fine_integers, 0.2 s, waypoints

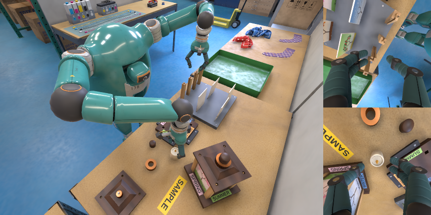R 513 -177 65, 0 0 -100, -81 58 0, 58, tips 0 -38 146, 12 37 147, -12 37 147. L 347 241 187, -1 -1 -100, -92 -39 1, 42, tips 0 30 146, 12 -29 147, -12 -29 147. Base. Camera 658 -465 647, -42 54 -73, 78 62 1
51325,-17709,6451,-14324,27932,20,5788,0,-3817,14577,1152,3681,14670,-1152,3681,14670,34731,24122,18704,26152,-17230,-81,4207,0,3028,14568,1151,-2889,14660,-1152,-2889,14660,0,0,0

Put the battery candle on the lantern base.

51396,-17704,3532,-14221,27892,128,5182,0,-3367,14577,1152,3358,14671,-1152,3358,14671,34743,24104,18728,26169,-17198,-91,4246,0,3019,14572,1151,-2903,14683,-1152,-2904,14683,35,-59,4
